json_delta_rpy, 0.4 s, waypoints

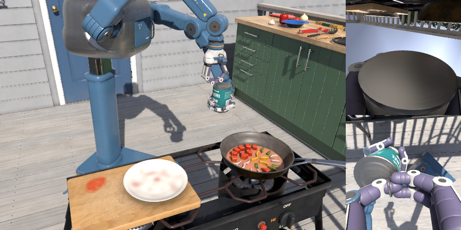R 571 -150 966, 0 0 -100, -71 -70 0, 0, tips 0 -10 125, 12 -8 125, -12 -8 125. L 603 -165 875, 11 -99 2, 99 11 0, 18, tips 0 24 142, 12 -10 143, -12 -10 143. Camera 847 -1213 1394, -35 82 -46, 92 39 0

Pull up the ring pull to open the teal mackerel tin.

{"right": {"position": {"x": -3.1, "y": -3.4, "z": 6.0}, "rotation": {"roll": 0.1, "pitch": -0.2, "yaw": 0.0}, "thumb": {"thumb_x": 0.0, "thumb_y": 8.5, "thumb_z": -6.2}, "index": {"index_x": 0.0, "index_y": -2.2, "index_z": -4.0}, "middle": {"middle_x": 0.0, "middle_y": -2.2, "middle_z": -4.0}}, "left": {"position": {"x": -0.1, "y": -0.1, "z": -1.0}, "rotation": {"roll": 1.1, "pitch": -0.3, "yaw": -0.4}, "grip": 0.02, "thumb": {"thumb_x": 0.0, "thumb_y": -26.7, "thumb_z": -10.8}, "index": {"index_x": 0.0, "index_y": 14.3, "index_z": -5.2}, "middle": {"middle_x": 0.0, "middle_y": 14.8, "middle_z": -5.7}}}
